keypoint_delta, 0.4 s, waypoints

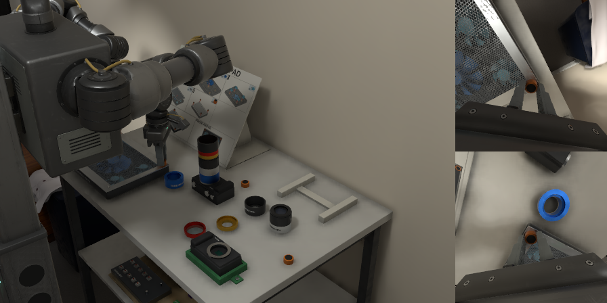R -223 875 1474, 0 100 0, -14 0 -99, 23. L -395 876 1680, 0 100 0, 6 0 100, 24. Base. Camera 929, -1 50 87, 100 3 0

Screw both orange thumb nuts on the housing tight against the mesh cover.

R500500500513501466488501534 L500500500514501468485501534 B500500500
